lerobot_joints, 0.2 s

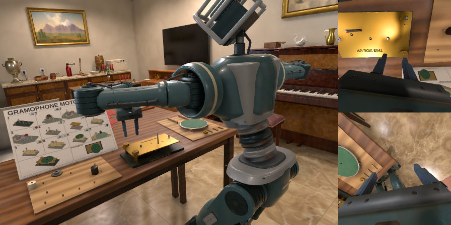R joints 115 99 -102 136 -83 102 -106, 267 -371 975, 0 0 -100, -58 -82 0, 101. L joints 91 63 -95 115 89 -86 -147, 408 274 910, 0 0 -100, 32 95 0, 42. Torso joints 362. Base. Camera -441 705 1272, 76 -59 -28, -63 -78 -6
{"right_j1.pos": 115.2, "right_j2.pos": 98.8, "right_j3.pos": -102.2, "right_j4.pos": 136.2, "right_j5.pos": -83.1, "right_j6.pos": 101.6, "right_j7.pos": -106.3, "right_grip.pos": 92, "left_j1.pos": 90.8, "left_j2.pos": 63.2, "left_j3.pos": -94.5, "left_j4.pos": 115.2, "left_j5.pos": 88.5, "left_j6.pos": -86.3, "left_j7.pos": -146.9, "left_grip.pos": 38, "t1.pos": 361.7, "forward.pos": 0.0, "left.pos": 0.0, "turn_left.pos": 0.0}

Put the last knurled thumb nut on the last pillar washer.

{"right_j1.pos": 115.1, "right_j2.pos": 98.9, "right_j3.pos": -102.2, "right_j4.pos": 136.3, "right_j5.pos": -83.1, "right_j6.pos": 101.5, "right_j7.pos": -106.3, "right_grip.pos": 92, "left_j1.pos": 90.0, "left_j2.pos": 57.1, "left_j3.pos": -93.9, "left_j4.pos": 118.1, "left_j5.pos": 88.0, "left_j6.pos": -86.6, "left_j7.pos": -116.2, "left_grip.pos": 38, "t1.pos": 362.2, "forward.pos": 0.0, "left.pos": -0.1, "turn_left.pos": 0.0}
